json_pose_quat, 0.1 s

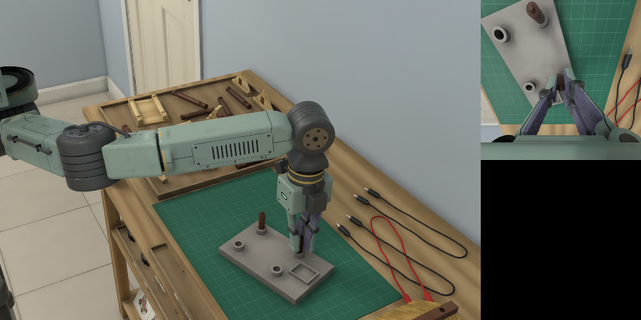R 640 -487 54, 0 0 -100, 100 1 0, 10. Base. Camera 159 -1139 779, 39 73 -56, 88 -47 1
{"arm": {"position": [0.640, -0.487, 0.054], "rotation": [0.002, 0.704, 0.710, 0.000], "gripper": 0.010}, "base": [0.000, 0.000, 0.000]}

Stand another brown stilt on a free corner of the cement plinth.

{"arm": {"position": [0.641, -0.488, 0.053], "rotation": [0.001, 0.704, 0.710, -0.001], "gripper": 0.030}}
